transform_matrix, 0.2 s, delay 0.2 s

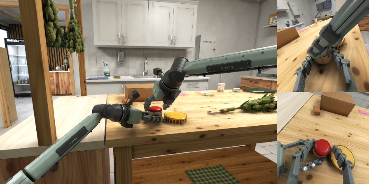R 742 -210 66, 74 2 -67, 4 -100 0, 72. L 743 -197 21, 48 -82 -31, -86 -50 0, 61. Camera 159 -18 247, 96 -19 -19, -19 -98 0
right matrix: 0.671 0.037 0.740 0.742 0.028 -0.999 0.025 -0.210 0.741 0.005 -0.672 0.066; gripper: 0.072
left matrix: 0.155 -0.864 0.479 0.743 -0.270 -0.503 -0.821 -0.197 0.950 -0.002 -0.312 0.021; gripper: 0.061

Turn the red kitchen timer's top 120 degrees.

right matrix: 0.629 0.350 0.694 0.742 0.233 -0.937 0.261 -0.212 0.741 -0.003 -0.671 0.066
left matrix: 0.154 -0.864 0.479 0.743 -0.269 -0.503 -0.821 -0.197 0.951 -0.002 -0.310 0.021; gripper: 0.052
